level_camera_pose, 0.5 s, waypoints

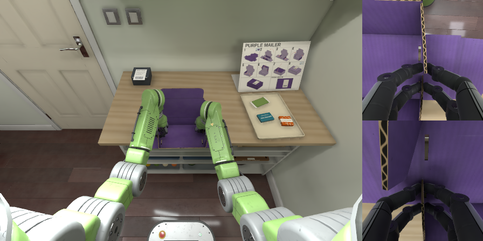R 118 733 503, -1 95 32, -100 0 -4, 0, tips 18 -6 147, 18 8 146, -18 8 146, -18 -6 145. L -112 716 459, 0 100 0, -100 0 -2, 0, tips 19 9 146, 18 -5 146, -18 -7 146, -18 6 146. Base. Head 0 53. Camera 758, 0 80 60, 100 0 0
R529683376499595532400500496000t500500500i500500500m500500500r500500500 L472679365500600500400500498000t500500500i500500500m500500500r500500500 B500500500 E500500

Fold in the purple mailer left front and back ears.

R530687375498595530400499496000t500510496i500486494m500486494r500510495 L474683366499600500400499498000t500488494i500517491m500518490r500482490
